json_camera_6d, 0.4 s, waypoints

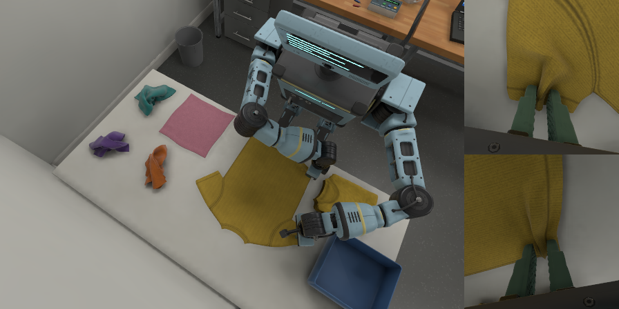R 344 82 1155, 0 41 91, 54 -77 35, 15. L 261 314 1049, -1 41 91, 1 -91 41, 14. Base. Camera 1898, 1 -41 -91
{"right": {"position": [0.344, 0.082, 1.155], "rotation": [-0.843, -0.491, 0.220, 0.538, -0.767, 0.350], "gripper": 0.015}, "left": {"position": [0.261, 0.314, 1.049], "rotation": [-1.000, -0.015, -0.005, 0.011, -0.911, 0.413], "gripper": 0.014}, "base": [0.000, 0.000, 0.000]}

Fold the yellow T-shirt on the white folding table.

{"right": {"position": [0.340, 0.088, 1.156], "rotation": [-0.843, -0.491, 0.219, 0.538, -0.765, 0.355], "gripper": 0.007}, "left": {"position": [0.262, 0.316, 1.053], "rotation": [-1.000, -0.012, 0.001, 0.011, -0.913, 0.408], "gripper": 0.007}, "base": [0.000, 0.000, 0.000]}
